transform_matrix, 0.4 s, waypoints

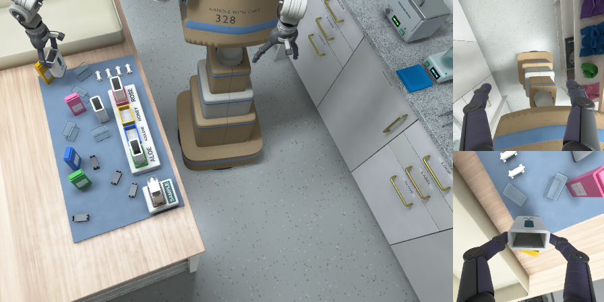R 79 -711 166, 0 0 -100, 96 -28 0, 59, tips 0 -38 146, 0 38 146. L 270 85 310, 0 0 -100, 0 -100 0, 126, tips 0 75 146, 0 -74 147. Base. Camera 993 -308 1269, -38 15 -91, 17 98 10
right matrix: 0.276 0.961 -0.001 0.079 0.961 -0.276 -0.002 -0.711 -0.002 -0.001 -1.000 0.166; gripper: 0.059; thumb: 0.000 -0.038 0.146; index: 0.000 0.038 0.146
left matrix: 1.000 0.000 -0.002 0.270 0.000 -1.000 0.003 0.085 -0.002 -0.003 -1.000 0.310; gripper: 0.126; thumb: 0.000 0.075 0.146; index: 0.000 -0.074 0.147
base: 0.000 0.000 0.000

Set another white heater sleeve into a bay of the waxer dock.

right matrix: 0.184 0.983 -0.001 0.115 0.983 -0.184 -0.001 -0.669 -0.002 0.000 -1.000 0.221; gripper: 0.044; thumb: 0.000 -0.022 0.143; index: 0.000 0.014 0.141
left matrix: 1.000 0.000 -0.002 0.270 0.000 -1.000 0.002 0.085 -0.002 -0.002 -1.000 0.310
